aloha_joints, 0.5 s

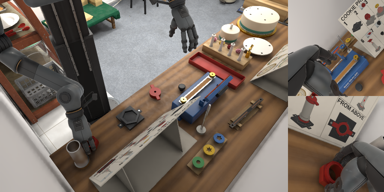R joints -3 20 -44 86 -24 -51 70, 461 -137 830, 0 0 -100, 98 -17 0, 51, tips 17 13 124, 27 80 125, 6 80 124, -13 40 64. L joints -60 80 11 141 18 -36 61, 357 357 1076, 0 0 -100, -100 0 0, 96, tips 17 13 122, 29 -106 123, 6 -107 125, -18 -107 121. Torso joints 871. Base. Camera 940 -134 1621, -56 30 -77, 50 87 -2
[-1.041, 1.404, 0.199, 2.453, 0.308, -0.626, 1.073, 1.00, 0.017, 0.013, 0.122, 0.029, -0.106, 0.123, 0.006, -0.107, 0.125, -0.018, -0.107, 0.121, -0.050, 0.357, -0.773, 1.498, -0.412, -0.891, 1.223, 0.53, 0.017, 0.013, 0.124, 0.027, 0.080, 0.125, 0.006, 0.080, 0.124, -0.013, 0.040, 0.064, 0.871, 0.000, 0.000, 0.000]

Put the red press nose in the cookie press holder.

[-1.040, 1.404, 0.198, 2.451, 0.308, -0.624, 1.073, 1.00, 0.017, 0.013, 0.122, 0.029, -0.106, 0.123, 0.006, -0.107, 0.125, -0.018, -0.107, 0.121, -0.041, 0.323, -0.846, 1.649, -0.403, -1.043, 1.144, 0.37, 0.018, 0.032, 0.121, 0.026, 0.071, 0.124, 0.006, 0.069, 0.122, -0.013, 0.040, 0.059, 0.871, 0.000, 0.000, 0.000]
